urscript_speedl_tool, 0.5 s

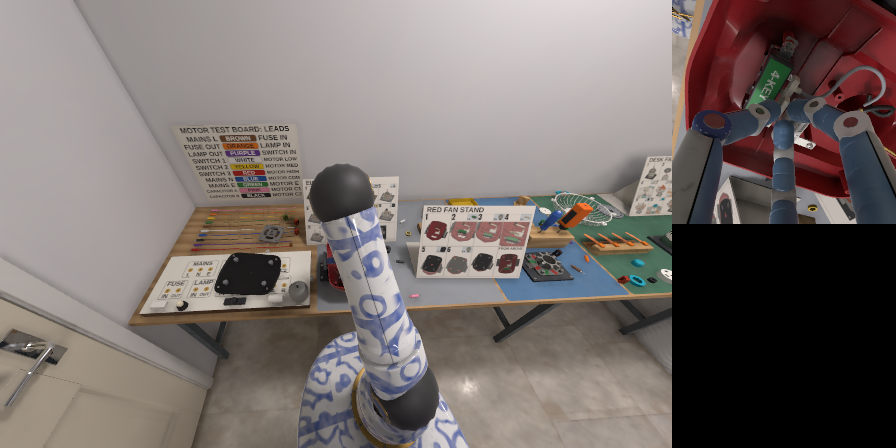R 64 707 473, 3 100 1, -2 -1 100, 8, tips 0 -12 147, 10 6 147, -10 6 147. Base. Head -15 45. Camera 1612, 0 71 71, 100 0 0

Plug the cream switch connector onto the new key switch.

speedl(in_tool([0.000, 0.000, 0.000, 0.00, 0.00, 0.00]), a=5)
rq_move(255)
set_thumb([0.000, 0.014, -0.006])
set_index([-0.017, -0.010, -0.008])
set_middle([0.016, -0.010, -0.008])
set_base([0.000, 0.000, 0.000])
set_head([0.00, 0.00])
